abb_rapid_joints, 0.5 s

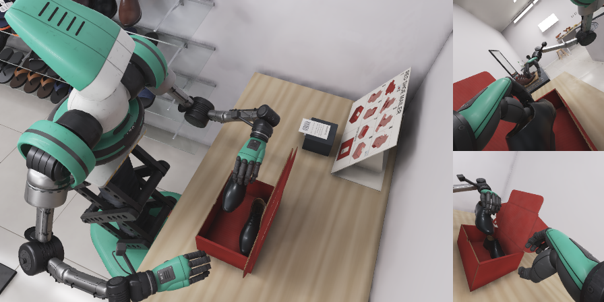R joints 1 37 19 114 97 -64 -34, 468 -253 973, 26 58 -77, 68 46 57, 45, tips 14 17 125, 21 77 125, 4 77 126, -13 77 122, -27 79 109. L joints 38 13 -10 96 86 -92 -54, 481 33 995, -1 -54 -84, 1 84 -54, 1, tips 15 -40 123, 21 -56 125, 5 -54 125, -12 -51 122, -27 -53 109. Torso joints 253. Base. Camera 685 -552 1952, -24 56 -80, 92 40 1
T_ROB_R: MoveAbsJ [1.4,37.0,19.3,113.7,96.6,-63.9,-34.2], vmax, fine, tool0;
T_ROB_R: g_MoveTo 45.3;
T_ROB_R: Set_thumb [14.5,16.6,124.8];
T_ROB_R: Set_index [21.2,76.8,125.4];
T_ROB_R: Set_middle [4.0,77.2,125.7];
T_ROB_R: Set_ring [-12.6,77.5,121.8];
T_ROB_R: Set_little [-27.2,79.2,109.1];
T_ROB_L: MoveAbsJ [38.0,13.1,-9.9,95.6,86.1,-91.6,-53.8], vmax, fine, tool0;
T_ROB_L: g_MoveTo 0.5;
T_ROB_L: Set_thumb [15.4,-39.6,123.4];
T_ROB_L: Set_index [21.2,-56.0,124.6];
T_ROB_L: Set_middle [4.5,-54.2,124.5];
T_ROB_L: Set_ring [-12.4,-51.0,121.7];
T_ROB_L: Set_little [-27.2,-53.4,108.8];
Set_torso [252.7];
Set_base [0.0,0.0,0.0];

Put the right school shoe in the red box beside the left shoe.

T_ROB_R: MoveAbsJ [1.4,37.0,19.4,113.8,96.6,-63.9,-34.2], vmax, fine, tool0;
T_ROB_R: Set_thumb [14.5,16.7,124.8];
T_ROB_R: Set_index [21.2,76.3,125.3];
T_ROB_R: Set_ring [-12.6,77.6,121.8];
T_ROB_R: Set_little [-27.2,79.4,109.1];
T_ROB_L: MoveAbsJ [31.3,12.3,-18.1,87.4,85.1,-81.3,-67.8], vmax, fine, tool0;
T_ROB_L: g_MoveTo 0.0;
T_ROB_L: Set_thumb [15.6,-51.8,119.1];
T_ROB_L: Set_index [20.2,-49.2,121.9];
T_ROB_L: Set_middle [4.4,-49.6,122.3];
T_ROB_L: Set_ring [-12.4,-50.9,121.7];
T_ROB_L: Set_little [-27.2,-53.3,108.8];
Set_base [-0.1,0.0,0.0];
